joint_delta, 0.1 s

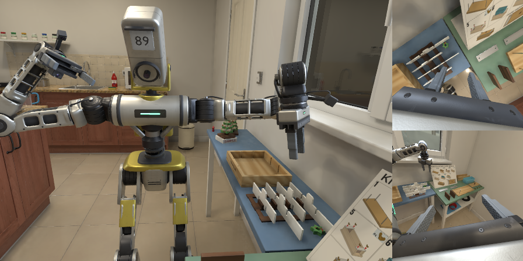R joints 59 71 30 138 -58 88 8, 230 -213 1236, 69 66 -29, 71 -56 42, 110. L joints 106 71 -78 97 -93 113 68, 424 420 1052, 14 14 -98, 69 -72 -1, 50. Torso joints 336. Base. Camera 977 74 1276, -95 11 -28, 11 99 3

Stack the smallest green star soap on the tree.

R501502498500500498500500 L490510497501494488496500 B500500500
